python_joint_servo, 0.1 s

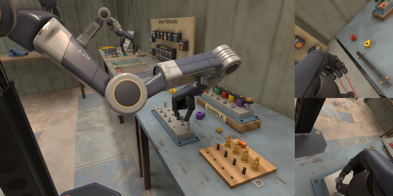R joints 24 52 -37 48 60 -114 -117, 485 -207 97, 1 -1 -100, -62 79 -1, 1, tips 15 36 124, 17 59 125, 7 45 63, -10 43 56, -22 42 51. L joints 70 46 -49 109 51 -96 -5, 439 346 251, 0 0 -100, -98 18 0, 39, tips 15 -20 124, 21 -75 125, 4 -74 125, -12 -75 122, -27 -77 109. Torso joints 636. Base. Camera 204 -688 425, 28 87 -41, 94 -33 -5
right.servo_j([0.413, 0.907, -0.642, 0.846, 1.054, -1.984, -2.044])
right.gripper.move(0.001)
right.move_thumb(0.015, 0.036, 0.124)
right.move_index(0.017, 0.059, 0.125)
right.move_middle(0.007, 0.045, 0.063)
right.move_ring(-0.010, 0.043, 0.056)
right.move_little(-0.022, 0.042, 0.051)
left.servo_j([1.228, 0.805, -0.850, 1.903, 0.889, -1.683, -0.080])
left.gripper.move(0.039)
left.move_thumb(0.015, -0.020, 0.124)
left.move_index(0.021, -0.075, 0.125)
left.move_middle(0.004, -0.074, 0.125)
left.move_ring(-0.012, -0.075, 0.122)
left.move_little(-0.027, -0.077, 0.109)
torso.move(0.636)
base.move(0.000, 0.000, 0.000)

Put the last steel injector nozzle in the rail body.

right.servo_j([0.313, 0.965, -0.811, 0.759, 1.143, -1.983, -2.222])
right.gripper.move(0.000)
right.move_thumb(0.017, 0.051, 0.119)
right.move_index(0.018, 0.045, 0.120)
right.move_little(-0.021, 0.042, 0.051)
left.servo_j([1.227, 0.806, -0.849, 1.904, 0.890, -1.684, -0.080])
left.move_little(-0.027, -0.078, 0.109)
base.move(0.000, 0.000, -0.001)
